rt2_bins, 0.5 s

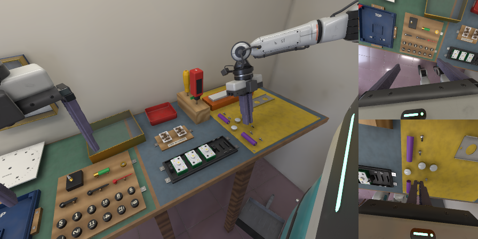R 339 -403 49, -31 13 -94, -37 -93 0, 8. L 478 156 243, 0 0 -100, 0 -100 0, 128. Base. Camera 179 126 474, 56 -55 -62, -74 -66 -9

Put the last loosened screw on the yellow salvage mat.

0 128 128 110 128 128 128 216 128 128 128 128 128 128 0 128 128 128
